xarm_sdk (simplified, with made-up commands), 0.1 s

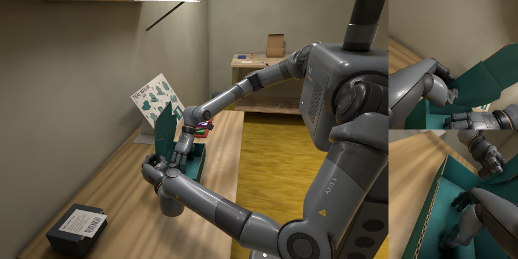R 550 -59 898, 2 0 -100, 24 97 1, 77, tips 18 -2 124, 28 93 124, 6 91 124, -17 93 121. L 615 68 1017, 4 -100 -8, -100 -4 0, 1, tips 17 -43 119, 25 -60 122, 6 -62 123, -14 -64 120. Base. Camera 318 685 1506, 22 -85 -49, -97 -22 -4
right.set_servo_cartesian([549.9, -59.3, 898.0, 179.4, 1.2, 166.2])
right.set_gripper_position(685)
right.move_thumb(17.7, -1.9, 123.5)
right.move_index(27.8, 93.4, 124.2)
right.move_middle(5.6, 90.6, 124.2)
right.move_ring(-16.7, 93.1, 121.1)
left.set_servo_cartesian([614.7, 67.8, 1016.7, -176.7, -85.5, -91.1])
left.set_gripper_position(7)
left.move_thumb(16.7, -43.4, 119.2)
left.move_index(24.7, -59.6, 122.4)
left.move_middle(5.6, -62.0, 122.7)
left.move_ring(-14.1, -64.1, 120.3)
base.move(0.0, 0.0, 0.0)

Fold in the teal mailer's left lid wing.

right.set_servo_cartesian([546.2, -60.2, 882.8, 180.1, 0.1, 166.6])
right.set_gripper_position(661)
right.move_thumb(17.7, 6.3, 124.5)
right.move_index(27.9, 93.3, 124.1)
right.move_middle(5.6, 100.8, 125.9)
right.move_ring(-17.1, 93.2, 121.1)
left.set_servo_cartesian([618.5, 56.8, 1015.5, -177.7, -85.5, -90.6])
left.set_gripper_position(0)
left.move_thumb(19.6, -61.4, 110.7)
left.move_index(23.7, -44.5, 116.9)
left.move_middle(5.6, -54.9, 120.2)
left.move_ring(-14.1, -60.8, 119.8)
